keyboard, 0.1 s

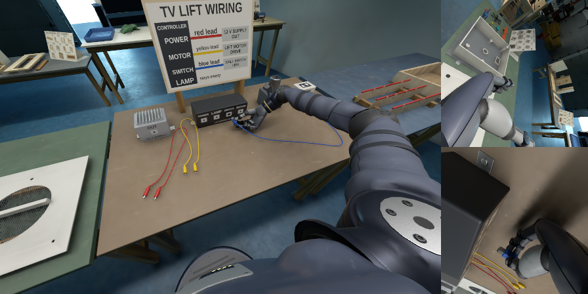R 73 451 544, -97 10 -20, 9 99 5, 6, tips 15 36 124, 24 57 125, 7 57 125, -10 43 56, -22 42 51. L -585 84 121, -46 11 88, 79 -40 46, 96, tips 15 12 123, 21 -106 124, 4 -106 125, -13 -107 122, -28 -104 102. Base. Head -22 49. Camera 501, 0 76 65, 100 0 0

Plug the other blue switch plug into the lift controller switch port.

R> a3 f2 w7 x6
